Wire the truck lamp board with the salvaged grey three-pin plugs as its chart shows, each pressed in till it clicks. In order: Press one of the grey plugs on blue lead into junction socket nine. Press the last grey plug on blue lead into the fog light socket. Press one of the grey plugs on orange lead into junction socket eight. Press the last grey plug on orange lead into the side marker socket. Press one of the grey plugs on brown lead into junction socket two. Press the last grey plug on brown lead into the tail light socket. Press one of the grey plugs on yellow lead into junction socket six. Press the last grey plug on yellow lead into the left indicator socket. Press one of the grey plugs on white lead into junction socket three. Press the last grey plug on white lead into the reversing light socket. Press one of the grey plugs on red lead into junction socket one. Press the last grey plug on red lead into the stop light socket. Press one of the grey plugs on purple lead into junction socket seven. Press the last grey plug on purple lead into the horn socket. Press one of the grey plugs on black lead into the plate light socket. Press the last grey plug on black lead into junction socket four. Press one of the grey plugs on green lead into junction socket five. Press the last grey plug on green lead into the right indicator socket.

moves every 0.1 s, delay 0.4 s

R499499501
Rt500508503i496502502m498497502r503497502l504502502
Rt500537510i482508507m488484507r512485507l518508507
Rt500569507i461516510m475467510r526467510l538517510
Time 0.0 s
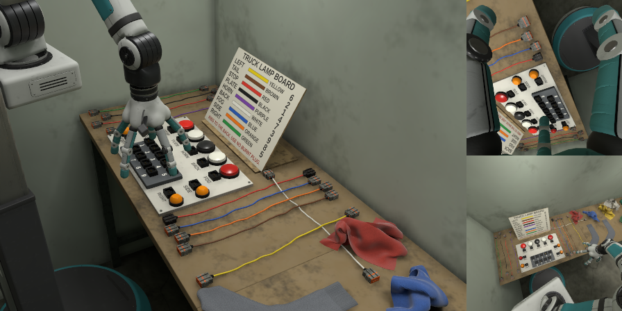C533 R452655490500600500434500575158t500410647i585472647m553573647r447573647l415472647e396519531

Rt500590489i451520507m468457507r533458507l549522507
Rt500577476i454518502m471461502r530462502l545519502
Rt500544479i472511499m482476499l528512499
Rt500517489i493503500m496495500r504495500l507503499
Rt500506496i499500499m499498499r502498499l502500499
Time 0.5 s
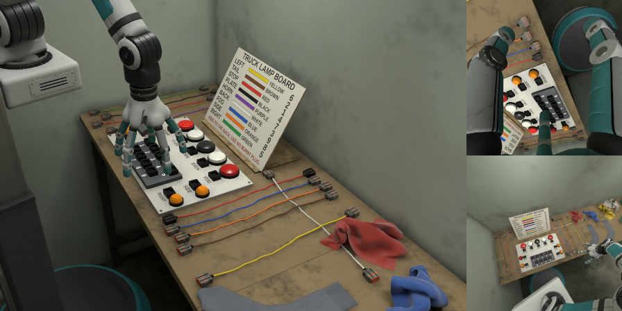C533 R452655490500600500434500575118t500446657i570479653m543559653r458560653l430479653e396518531

Rt500497502i494500492m497496491r503495492l505499492
Rt500489507i488500474m496493474r503493473l512499474
Rt500483511i497497459m500499458r500496458l504496459
Rt500483510i505496464m504504463r497502463l496495464
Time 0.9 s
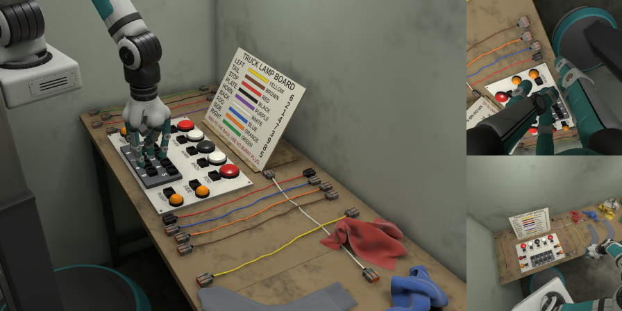C533 R452655490500600500434500575036t500520635i529496656m516524656r485525656l471497656e396518531

Ri510496478m502506477r498505478l491495478
Rt500493503m502503492r498503490
R500500500t500497501m501502497r497504497l496498497
Rt500498501i501499498r498502498l500500499
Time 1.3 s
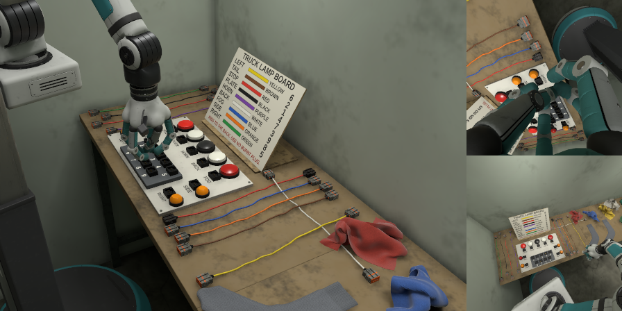C533 R452655490500600500434500575022t500515638i516496632m513516633r487516633l484497631e396518531

Rt500485505l507502502
R499499501l507502502
Rt500485504l507502502
Rt500485503l507502502
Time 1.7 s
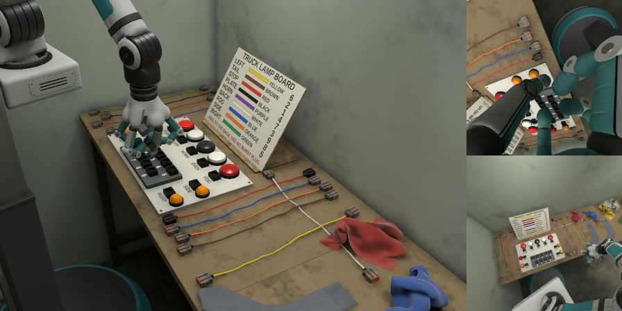C533 R452655490500600500434500575018t500501646i525492610m515521609r485520609l475492609e396519531

Rt500485502l507502501
Rt500485501l507503501
Rt500485501l507503501
Rt500485500l507503501
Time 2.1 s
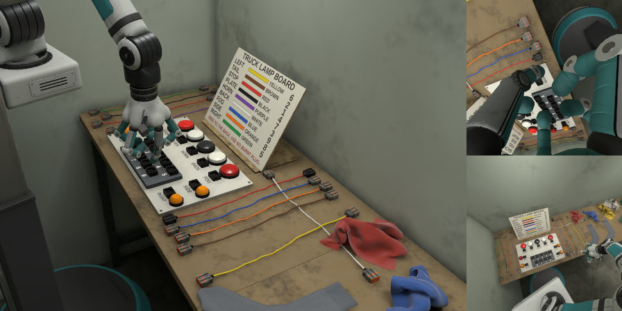C533 R452655490500600500434500575029t500486651i525492608m516521608r484522608l481494611e396519531

Rt500486499l507502500
Rt500492498l507502500
Rt500499498l507502500
Rt500505498l507502500
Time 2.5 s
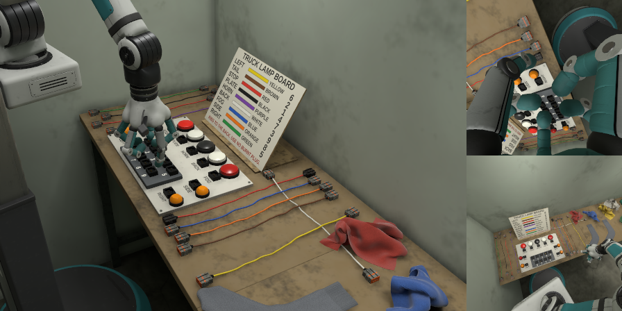C533 R452655490500600500434500575043t500465653i525492608m516521608r484522608l490497614e396519531

Rt500507497l508502497
Rt500506497l508502495
Rt500506497l508503494
R499499501t500506496l507503493
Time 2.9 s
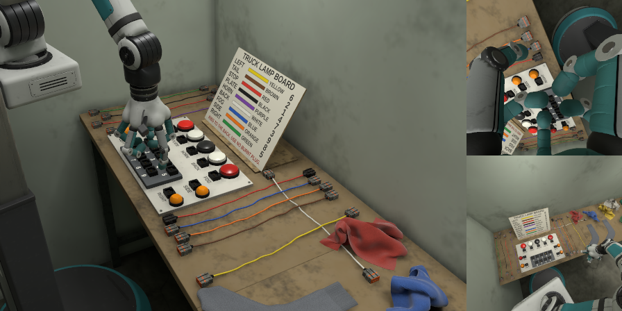C533 R452655490500600500434500575050t500455652i525492608m516521608r484522608l497499614e396519531

Rl507503492
Rl507502492
Rl507502491
Rl506502491
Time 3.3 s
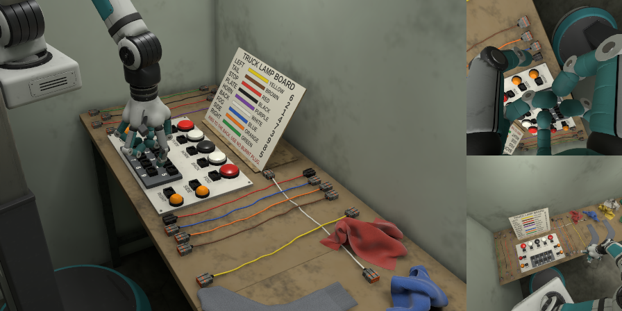C533 R452655490500600500434500575044t500463648i525492608m516521608r484522608l507502610e396519531

Rr504494502l505502492
hold
Rr504494502
Rr505494502
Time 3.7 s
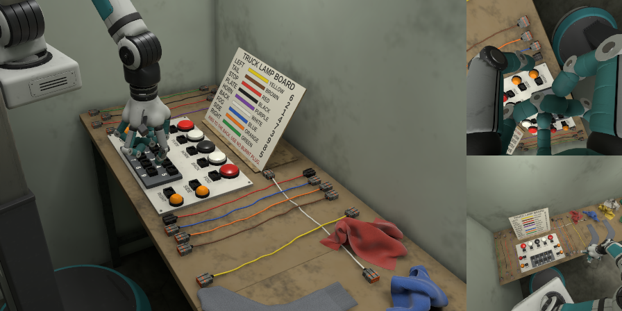C533 R452655490500600500434500575041t500468645i525492608m516521608r484522608l515505601e396518531

Rr505494502
Rr505494501
Rr505494501
Rr505494501
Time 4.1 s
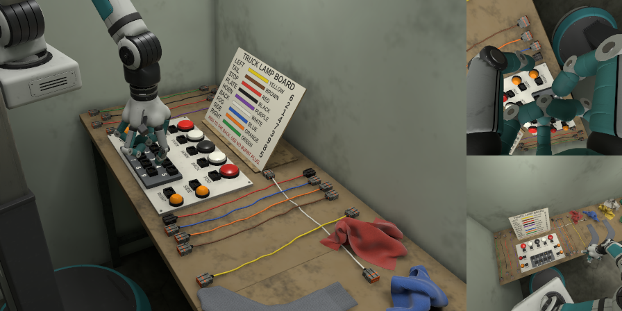C533 R452655490500600500434500575037t500468645i525492608m516521608r487516611l520507594e396518531

Rr504494501
Rr503495502
Rr502497503
Rr501499504
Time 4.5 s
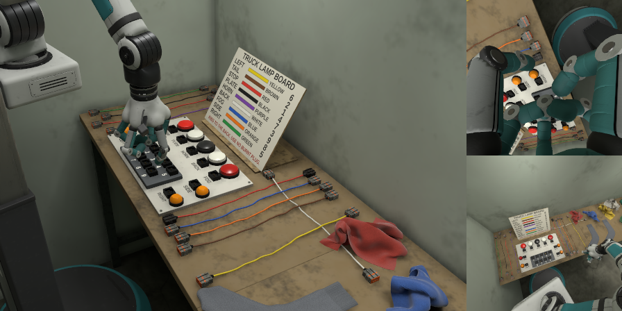C533 R452655490500600500434500575031t500468645i525492608m516521608r493510614l520506593e396518531

Rr500500505
Rm496494502r499501505
Rr499501505
Rm496494502r499502505
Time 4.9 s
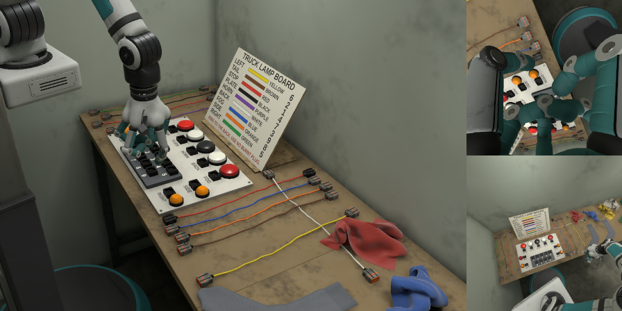C533 R452655490500600500434500575028t500468645i525492608m516521608r496506620l520507593e396518531

Rm496494502r499502505
Rm495494502r498502505
Rm495494501r498502505
Rm495494501r498502505
Rm496494501r498502505
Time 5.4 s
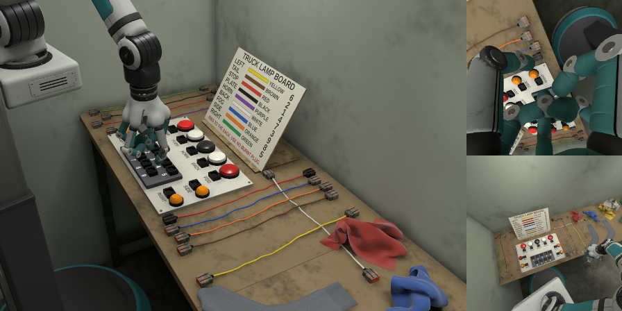C533 R452655490500600500434500575025t500468645i525492608m512516610r495507626l520507593e396518531

Rm496494501r498503505
Rm496493500r498503505
Rm496494500r498503505
Rm495494500r498503505
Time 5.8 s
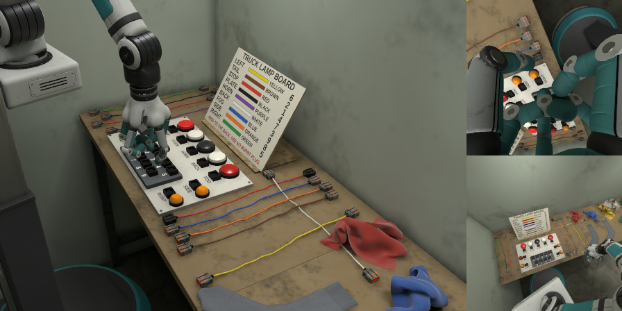C533 R452655490500600500434500575022t500468645i525492608m508511614r493509632l520506593e396518531

Rm495494500r498503504
Rm496494500r497504504 B500499500
Rm496493499r497504504 B501494497
Rm496493499r497504504 B502484493
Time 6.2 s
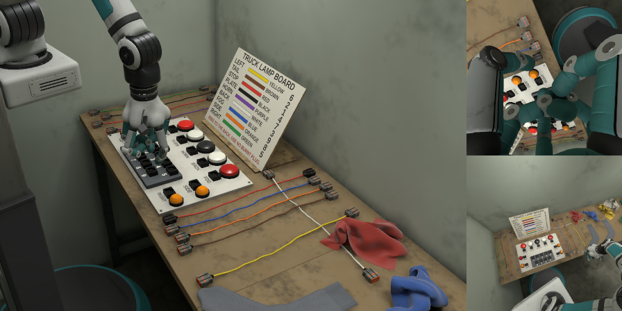C533 R452655490500600500434500575022t500468645i525492608m505506619r490513639l520506593e396518531

Rm496494499 B503473489
Rm495494499 B505463486
Rm495494498 B506454482
Rm496494499 B506447479
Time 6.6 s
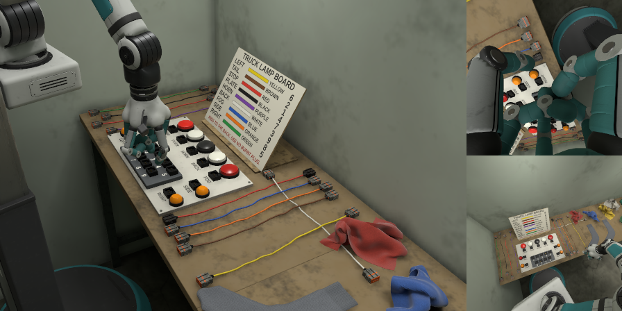C533 R453655489500600500435500576021t500468645i525492608m499499621r487518645l520507592e398518529

Rm498497501 B506442477
Rm499499503 B507439476
Rm500500504 B507439475
Rm501501505 B507440475
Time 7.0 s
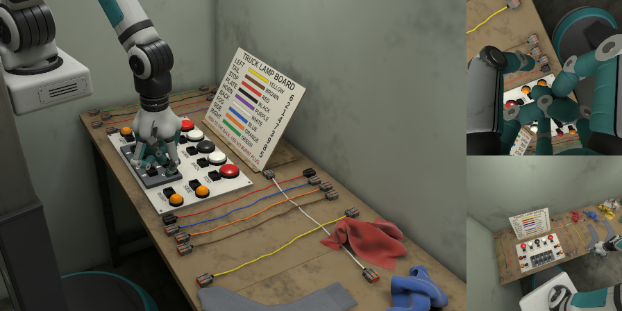C533 R463655472500600500438500579028t500468645i525492608m494493621r485520647l520507592e411518513

Rm501501505 B507442476
Rm502502505 B506446479
Rm502502505 B505453482
Rm501502505 B504462484
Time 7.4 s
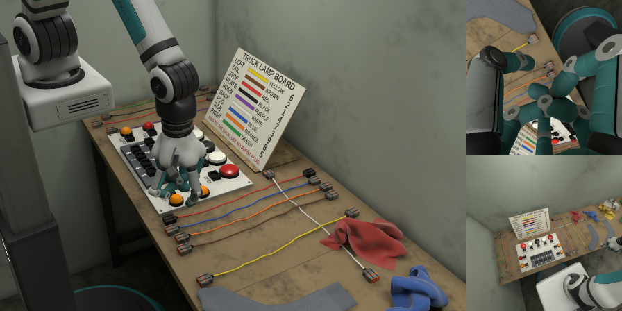C533 R477655445500600500445500583029t500468645i525492608m493491624r485520647l520507593e428518490

B504471488
B503481492
Rt500499501
hold
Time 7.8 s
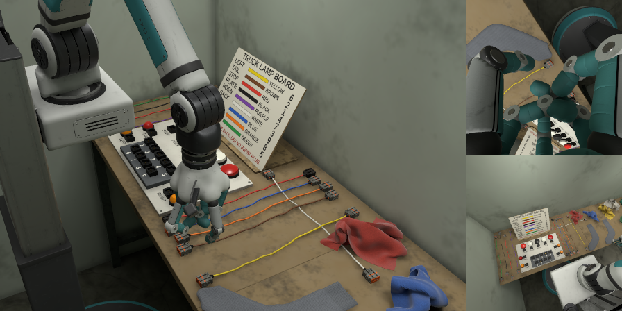C533 R487655424500600500449500586028t500468645i525492608m495493630r485520647l520507593e438518475

Rt500498501
hold
hold
hold
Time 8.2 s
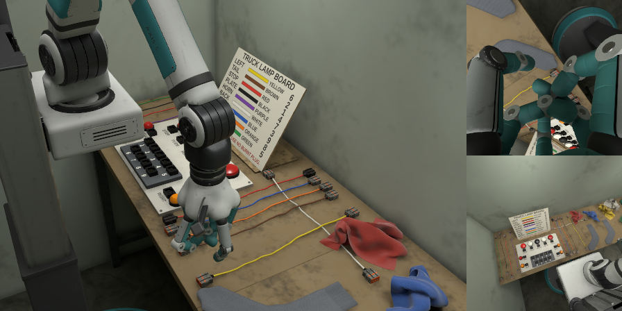C533 R490655414500600500452500588027t500468645i525492608m496494634r485520647l520507593e443518467

hold
hold
R507506521498510499500
R516513541496521497500
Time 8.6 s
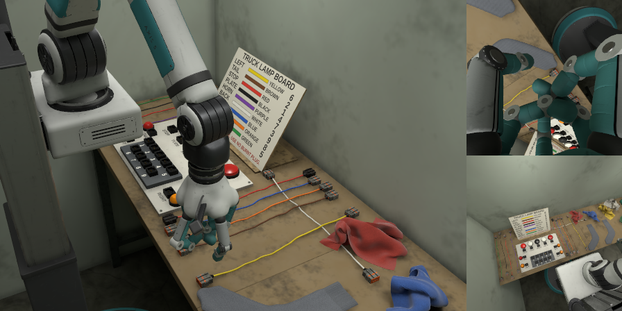C533 R489655415500600500452500587028t500466646i525492608m496494634r485520647l520507593e443518467

R521517552496525495500
R522518555497526494500
R521519556498525493500
R521519554500522493500
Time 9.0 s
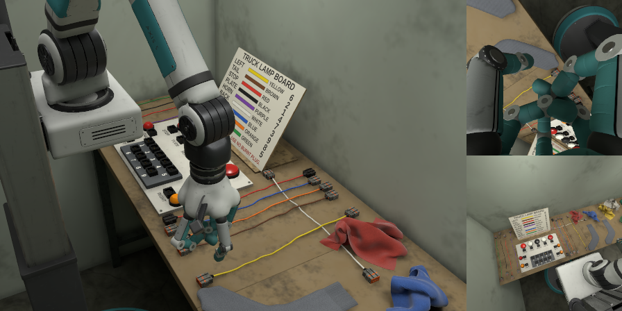C533 R491656418500600499457501590028t500466646i525492608m496494634r485520647l520507593e444518468

R519517549502522492500
R518516544503524491500
R516514541504523490500
R515513538505520491500
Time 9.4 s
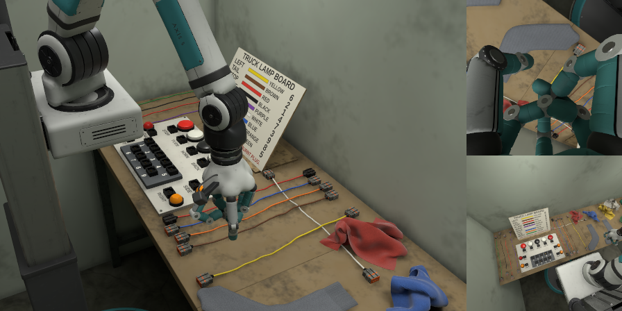C533 R501664441507599492494508599028t500466646i525492608m496494634r485520647l520507593e449517476

R514513536505519492500
R516514540507521491500
R520517548510524489500
R519517547511524490500
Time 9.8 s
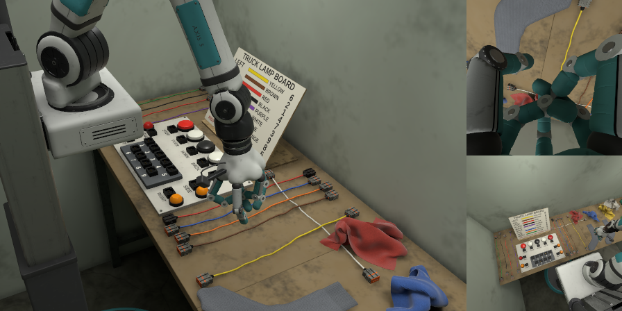C533 R510672461516598491529504596028t500466646i525492608m496494634r485520647l520507593e456519483

R516513540511520492500
R513510533511516493500
R512510531511515494500
R514513534514518494500
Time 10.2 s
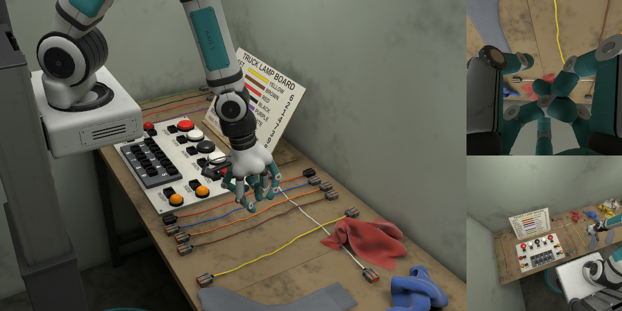C533 R518678479527596495557488581028t500466646i525492608m496494634r485520647l520507593e464523489

R517514539517521493500
R518514540520524493500
R517513538523527494500
R518514540525525495500
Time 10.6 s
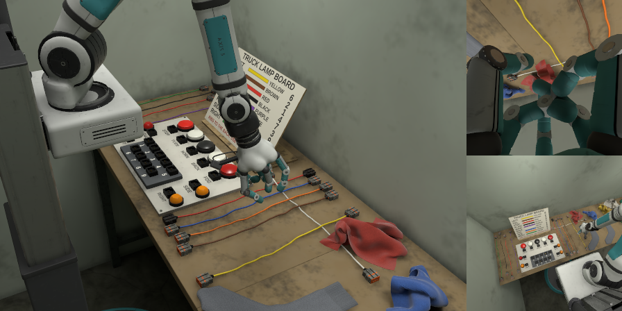C533 R525684497538593502577468556028t500466646i525492608m496494634r485520647l520507593e473530497

R520516545525522496500
R521517547526521497500
R521517546528522499500
R520516541530522500500
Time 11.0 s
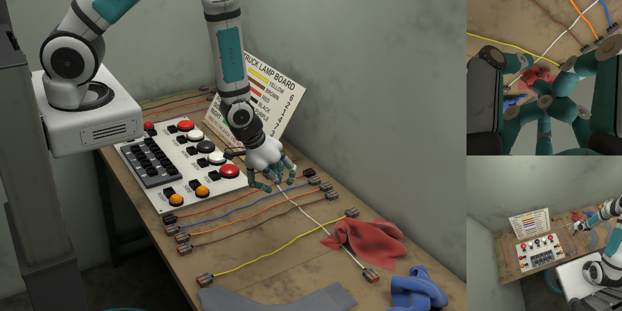C533 R533690512547587511586451518028t500466646i525492608m496494634r485520647l520507593e479536503

R518515536531521501500
R516516531527518502500
R516519528521512502500
R515521522514506501500
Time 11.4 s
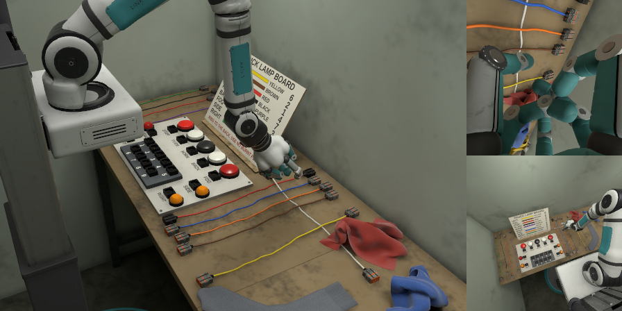C533 R542697533557578526581451469028t500466646i525492608m496494634r485520647l520507593e488548513

R512523513
R508517505
R503507501500500499500
hold
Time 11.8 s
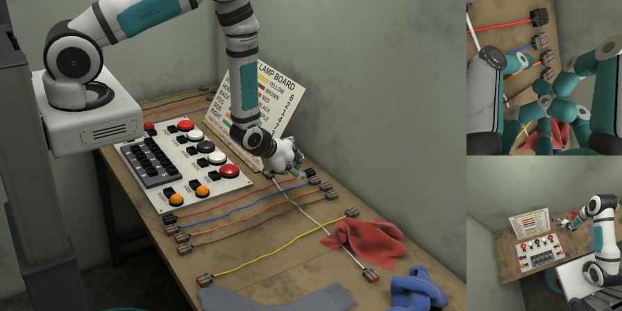C533 R550705549563567539569473433028t500466646i525492608m496494634r485520647l520507593e494562520

hold
hold
hold
R500499498
